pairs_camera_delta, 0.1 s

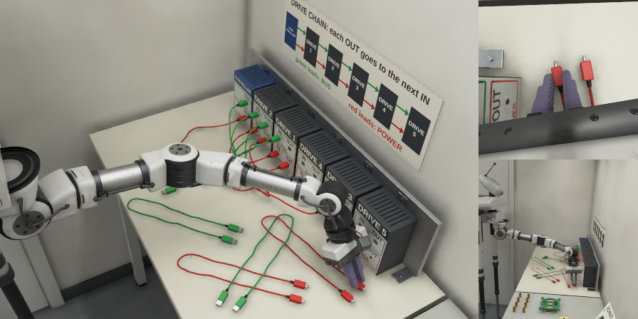R 280 286 1212, 33 89 31, -74 45 -50, 14. Base. Camera 1053, 1 -74 -68

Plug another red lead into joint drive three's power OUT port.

position x=-5 y=-26 z=-15 rotation rx=+0.1 ry=-3.1 rz=-2.8 grip=-14 | base forward=+0 left=+0 turn_left=+0.0
